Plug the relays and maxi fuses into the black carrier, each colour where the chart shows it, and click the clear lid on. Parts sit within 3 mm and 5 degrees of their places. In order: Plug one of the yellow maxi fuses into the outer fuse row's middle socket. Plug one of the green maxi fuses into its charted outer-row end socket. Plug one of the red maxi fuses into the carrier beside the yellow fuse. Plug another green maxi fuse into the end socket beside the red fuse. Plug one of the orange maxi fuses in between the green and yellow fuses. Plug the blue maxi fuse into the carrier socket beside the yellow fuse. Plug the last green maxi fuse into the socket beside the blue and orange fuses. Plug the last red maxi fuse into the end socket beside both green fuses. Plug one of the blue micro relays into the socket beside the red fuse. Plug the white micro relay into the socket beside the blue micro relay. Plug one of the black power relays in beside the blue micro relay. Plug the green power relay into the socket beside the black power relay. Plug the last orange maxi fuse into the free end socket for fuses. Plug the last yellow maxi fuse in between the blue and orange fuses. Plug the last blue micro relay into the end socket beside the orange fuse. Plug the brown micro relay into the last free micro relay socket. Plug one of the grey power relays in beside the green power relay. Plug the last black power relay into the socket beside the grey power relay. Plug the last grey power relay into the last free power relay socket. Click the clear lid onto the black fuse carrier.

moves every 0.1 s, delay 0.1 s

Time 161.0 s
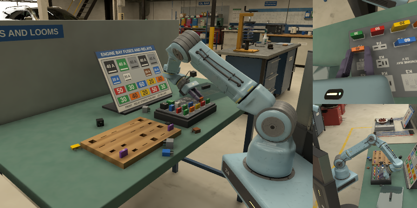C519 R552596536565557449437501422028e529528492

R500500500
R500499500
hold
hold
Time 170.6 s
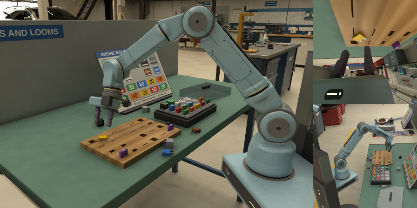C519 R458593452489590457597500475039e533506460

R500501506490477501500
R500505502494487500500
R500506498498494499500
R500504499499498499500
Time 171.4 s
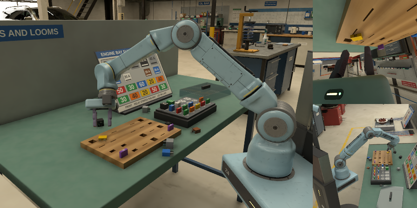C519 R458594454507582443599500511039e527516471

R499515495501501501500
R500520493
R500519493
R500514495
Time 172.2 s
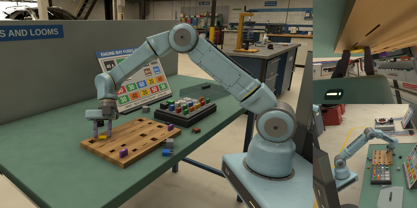C519 R458604451506582443599500510036e524519471

hold
R500500500500500500482
hold
hold
hold
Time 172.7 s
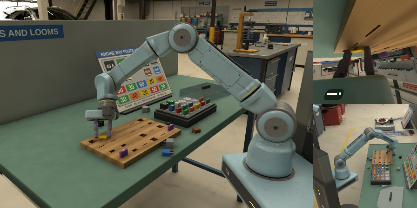C519 R458604451506582443599500510029e524519471

hold
hold
R501497501
R503484503502502500500
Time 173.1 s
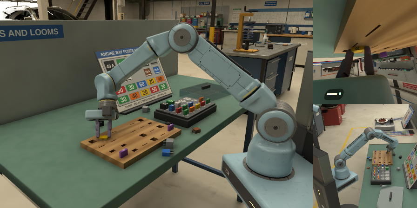C519 R458604451506582443599500510028e524519471

R508470506504506500500
R520467514509514500500
R531474524515522499500
R539483530519528497500
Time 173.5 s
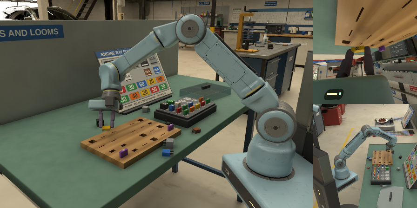C519 R462594454500586449600500499028e532509468

R543491534521532495500
R544495536521533492500
R544496536520533489500
R544496536519533486500
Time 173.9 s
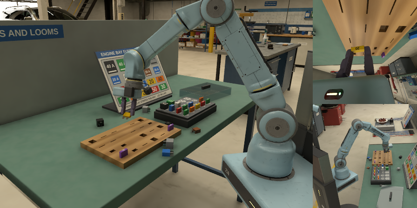C519 R479588469489597479589500455028e549494456

R543496537517533484500
R543496537515533482500
R544496538513533480500e490504491
R544496537510533478500
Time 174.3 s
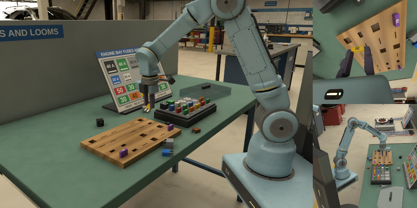C519 R498586485508600506557500418028e554490449

R543496537507533477500
R543496539504533477500
R543496539502534477500
R543496539499534476500
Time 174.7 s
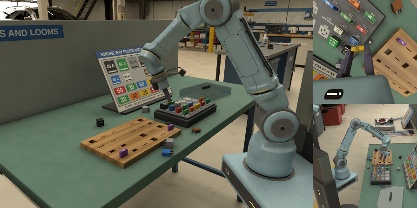C519 R517584501542591504510499401028e546495451

R543496539495533476500
R542496539493533478500
R539497536491531481500
R531506529492524485500
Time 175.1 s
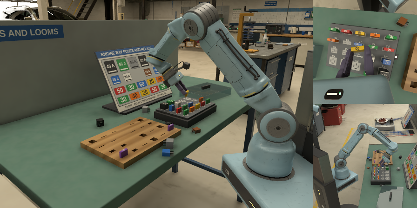C519 R535582518564571472461500408028e535507468

R521516520494516490500
R510524510496509495500
R503526504
R500517501
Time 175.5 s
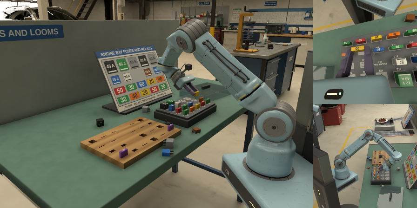C519 R545588527564558449438500422028e532518484

R500506500
hold
hold
hold
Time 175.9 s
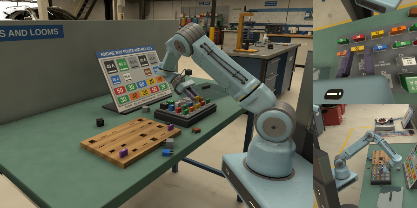C519 R545592527564557449437500422028e530521485

R500501500
R499502501499499499500
R499504501
R500505500
R500505499
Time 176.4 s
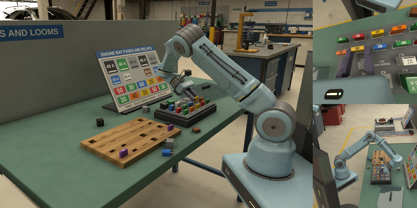C519 R545593527565556449438500421028e530522486

R500506500
R500507500
R500508500
R500508500
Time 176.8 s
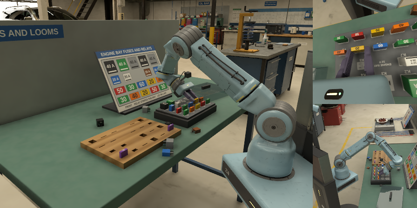C519 R545595527565556449438500421028e529523486

R500509500
R500507500
R500503500
R500501500
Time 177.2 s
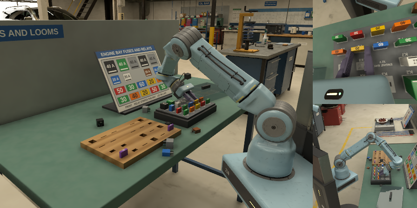C519 R545596527565556449438500422028e528524487

R500499500
hold
hold
R500499500500500500510
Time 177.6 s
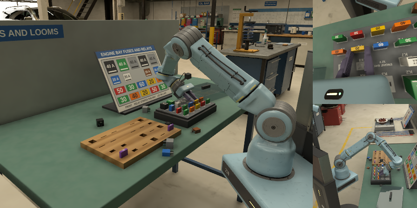C519 R545596527565556449438500421028e529524486

R500499500500500500506
hold
hold
hold
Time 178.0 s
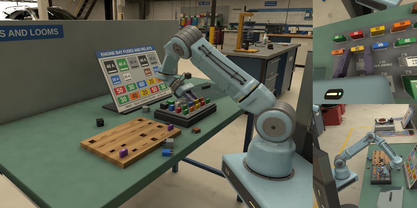C519 R545596527565557449438500422034e529523486

R499500499
R498495500
R495483502e502495496
R492473503501502501500e505491495
R489475496503507503500
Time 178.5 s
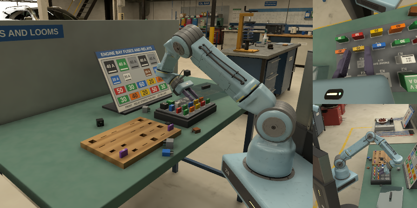C519 R543591527565557449438500422034e529522485

R488483487505513505500
R485494474509521508500
R482501464512527510500
R480504459515531510500e501477458
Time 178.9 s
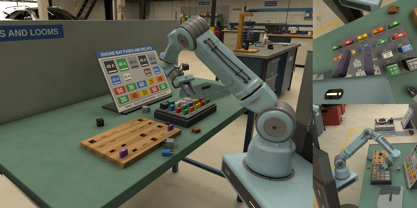C519 R537586519545568442421501439034e533515480

R479504459518533509500e498479448
R480504460518532507500e502479444
R482503462518530504500e513476447
R483503464517529502500e524473450
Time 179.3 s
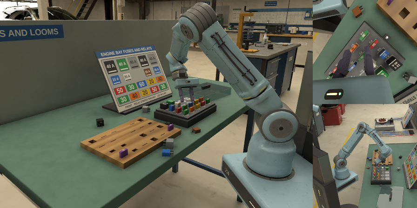C519 R529587502509586450401500483034e533506459

R484503466516528500500e530474455
R486503468515527498500e531477458
R487503469515526497500e531481461
R488503470514524496500e527486463
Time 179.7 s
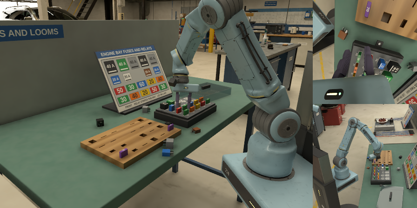C519 R523589487493596472403500524034e545495439

R488503470513524495500e522492464
R488503470512524493500e510501459
R489503470511524492500
R489503471511523491500
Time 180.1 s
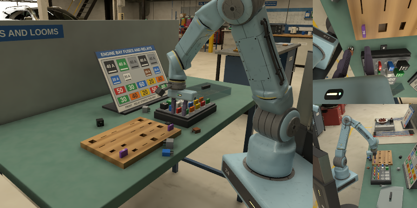C519 R518590474496600493418500557034e554491422

R489503467511525489500
R488503463511528487500
R487504459510531485500
R486505456508533482500
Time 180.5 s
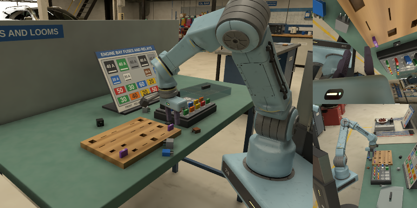C519 R513591458514599509446500584034e548505395

R487507454506534481500
R488509458504531482500
R491512467502525485500
R496517480500515491500
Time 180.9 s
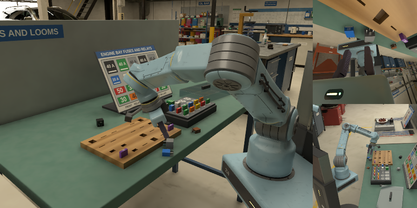C519 R508594440543590505491499600034e539524380

R500517491499507496500
R501509497499503498500
hold
hold
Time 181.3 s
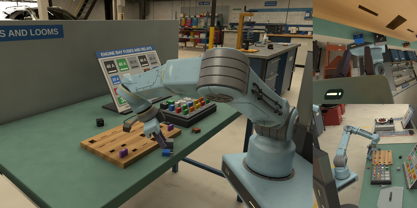C519 R507599436549587500501500600034e535531378

R502507501499504501496
R504515501499508501500
R506519501
R506519500500502500500
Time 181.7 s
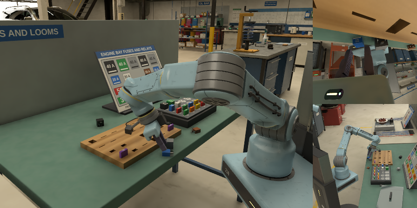C519 R509604436548588495508501600030e533533378

R504514499500501500500
R502507500
R501502500
hold
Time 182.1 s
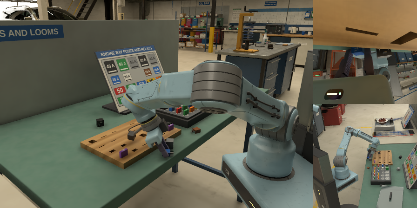C519 R510609436548588495510500600030e532537377

hold
R500500500500500500482
hold
hold
hold
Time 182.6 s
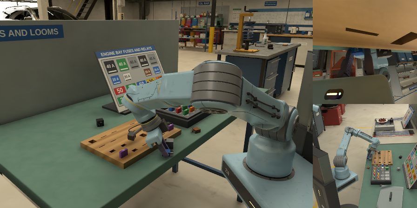C519 R510609436548588495510500600023e532537377

hold
hold
R500491500
R500475501
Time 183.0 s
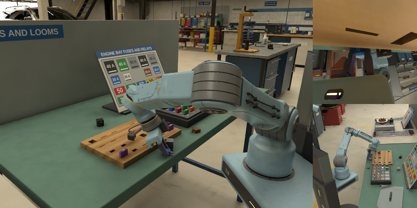C519 R510609436548588495510500600022e532537377

R502462507500496503500
R504457516500490507500
R508457528500482511500
R511462541499474515500
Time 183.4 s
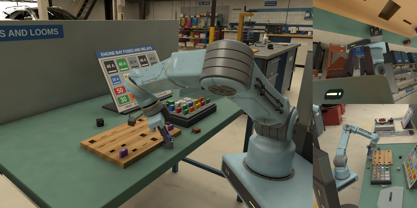C519 R511594439543590498502501600022e538525380

R513472549497468519500
R513484550494467520500
R512491548493468518500
R512494545492470516500
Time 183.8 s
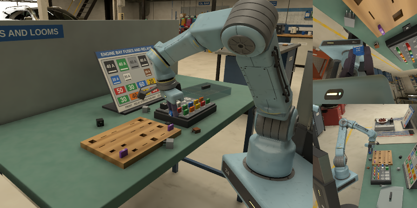C519 R516582459517598506459501591022e551504393

R512495540491473513500
R511495536490475511500e522473563
R509496531490479509500e514484552
R508496525491482507500e508491542
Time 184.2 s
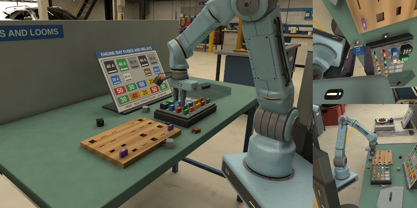C519 R521580477496600494425501566022e562488420

R507496523492484506500e502495535
R507497522492485505500
R507498522492484504500
R508497522491484504500
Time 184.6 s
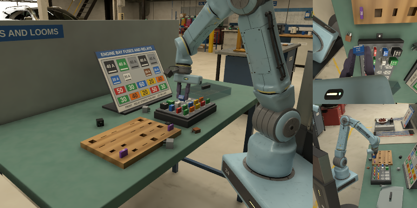C519 R524578487490597479411500545022e563486437

R509497523490483504500
R509497525490482503500
R510496526489481502500
R511496529488479501500
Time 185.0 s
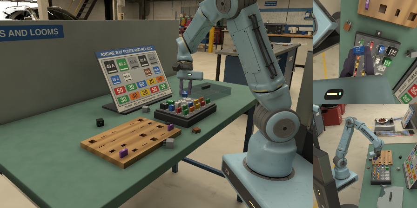C519 R527577497492592463402500521022e557489450

R512496532486478501500
R514496534485476499500
R516496536484474498500
R516497537484473496500
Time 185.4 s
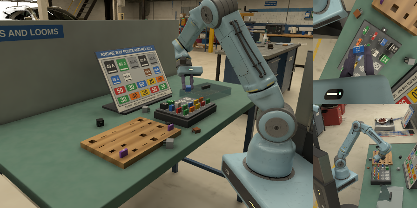C519 R533575511508583444401500487022e550497469

R516500537485474495500
R516506536486474493500
R517514536486474491500
R516524535487475491500e484540534
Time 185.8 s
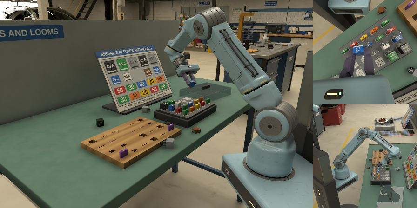C519 R540575527537567436413500450022e548509490

R515532533489477491500e478542525
R510534524493482492500e481536518
R506531514496488495500
R503521506499494498500
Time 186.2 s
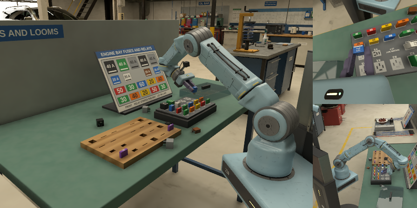C519 R545587541564550442433499425022e541525502

R501509501
R500502500
hold
hold
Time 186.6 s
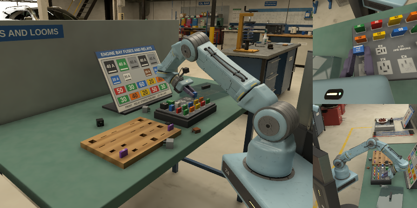C519 R546592542568549445437500422022e539529504

R500500499500500499500
R499501499
R499503499499500499500
R500505500
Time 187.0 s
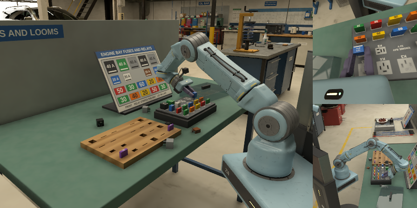C519 R546593542568548445437500422022e539529504

R500506500
R500506500
R499507500
R499508500
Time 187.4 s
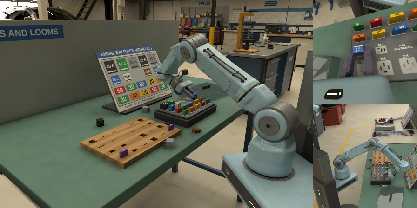C519 R546595542569547445437501422022e538531504

R500508500
R500509500500500501500
hold
R499502500
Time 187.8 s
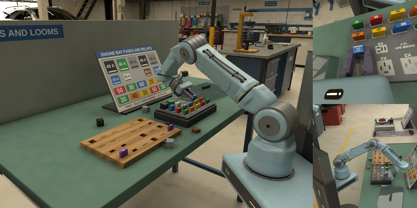C519 R546596542569547445437501422022e538532505

R499500500
R499499500
hold
hold
R499499500500500500522
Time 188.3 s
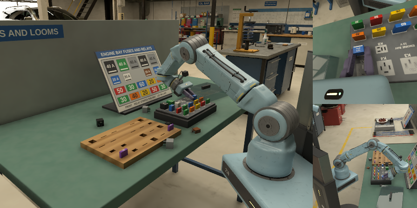C519 R546596542569547445437500422022e538532505

hold
R500499500
hold
hold
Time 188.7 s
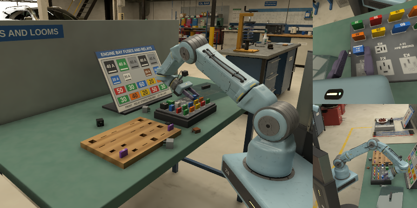C519 R546596542569547445437500422044e538531505

R499500499
R498497498
R495484498501501501500
R492471496502502503500
R490469483505503506500
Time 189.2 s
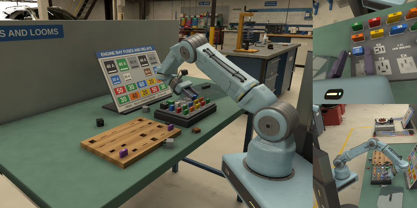C519 R545593542568548445437501422044e538530503

R490475470508505509500
R492488459510507511500
R493500455511507512500
R493506451513508513500
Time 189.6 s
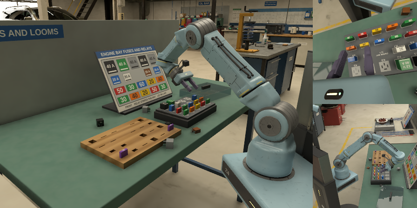C519 R541583530557562446431500427044e543514492

R492507447514509513500
R492507445515509513500
R492507445516509513500
R493506445516509512500
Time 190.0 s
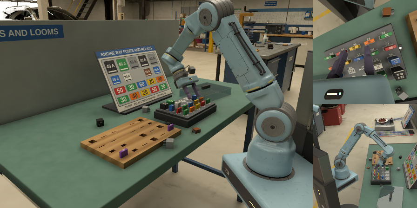C519 R538586507537581455423500437044e552497472

R493507446516509511500
R493512449516508510500
R493519456514507509500
R495524469510505506500
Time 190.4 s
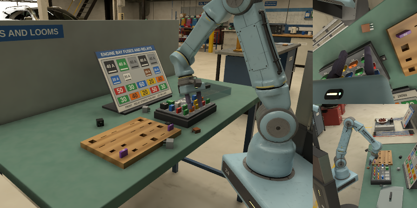C519 R536590483517595473415500447044e567486453

R498525483505503503500
R499518493502501502500
R500507498501500501500
hold
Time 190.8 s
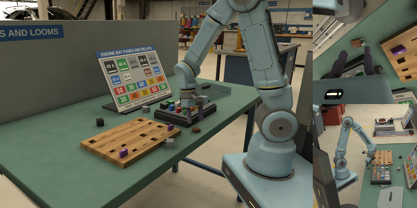C519 R535600474510598481412500452044e567485450

hold
hold
hold
R500507499500498500500
R500515497500496499500
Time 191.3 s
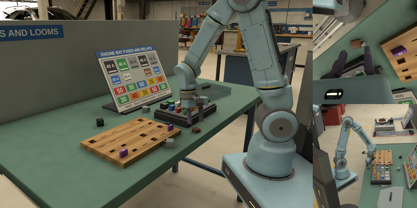C519 R535600474510598482412500452044e567485450

R500520497
R501520497500499500500
R501514498
R501507499
